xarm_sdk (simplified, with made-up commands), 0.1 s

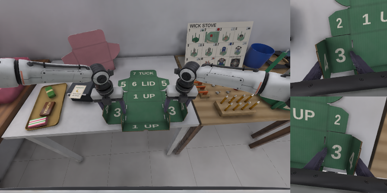R 495 -155 14, -1 4 -100, 4 -100 -4, 81. L 484 155 15, 0 -5 -100, 4 -100 5, 81. Base. Head 0 52. Camera 146 0 568, 62 0 -78, 0 -100 0
right.set_servo_cartesian([495.3, -155.2, 14.5, -177.4, 0.2, 2.1])
right.set_gripper_position(537)
left.set_servo_cartesian([483.6, 155.3, 15.0, 177.2, 0.1, 2.1])
left.set_gripper_position(537)
base.move(0.0, 0.0, 0.0)
head.move(-0.1, 51.6)

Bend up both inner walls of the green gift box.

right.set_servo_cartesian([494.4, -148.6, 32.4, -175.9, 0.2, 2.2])
right.set_gripper_position(534)
left.set_servo_cartesian([483.5, 148.6, 33.0, 175.9, 0.1, 2.1])
left.set_gripper_position(534)
